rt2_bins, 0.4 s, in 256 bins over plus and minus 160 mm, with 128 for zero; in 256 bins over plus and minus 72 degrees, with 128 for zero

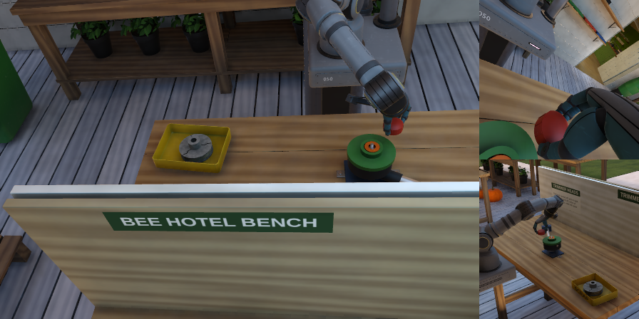R 473 100 142, 0 1 -100, -80 60 0, 38, tips 13 14 104, 18 65 105, 3 64 105. Base. Camera 1263 -109 918, -65 -16 -74, -9 99 -13

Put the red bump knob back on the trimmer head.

0 147 103 119 127 128 142 179 128 128 128 128 128 128 128 128 128 128 128 128
